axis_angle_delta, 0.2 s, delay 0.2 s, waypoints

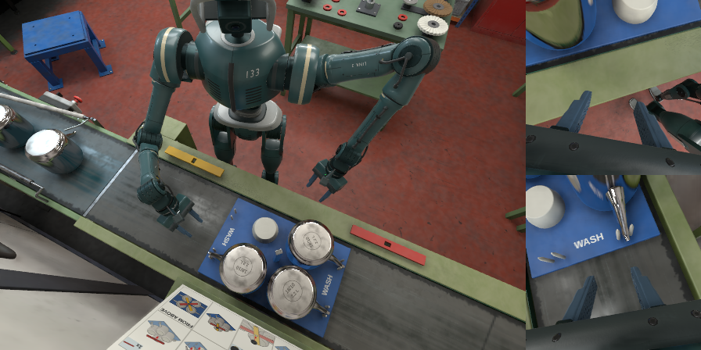R 531 -74 87, 19 46 -87, 93 -37 1, 50. L 325 330 88, 27 -28 -92, -70 -71 1, 62. Base. Camera 717 193 965, -43 -7 -90, -17 98 1

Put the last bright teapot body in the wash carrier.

right position: -10.9 -13.1 0.0; rotation: -0.09 0.12 -0.99 10.7
left position: 0.0 0.0 0.0
